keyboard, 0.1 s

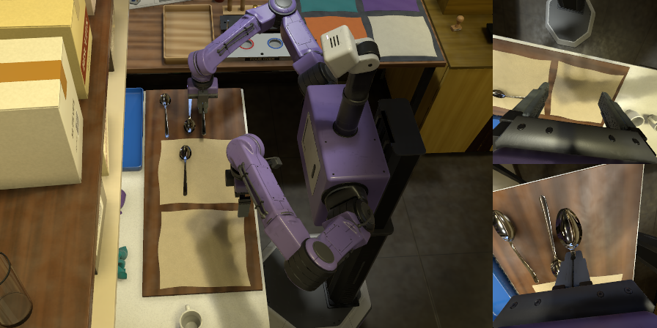R -58 1485 1300, 0 100 0, 100 0 8, 6. L 65 1362 875, 0 100 0, 10 0 -99, 94. Base. Camera 1540, 5 81 59, 100 -6 0

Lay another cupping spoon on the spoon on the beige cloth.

R> a3 r4 s18
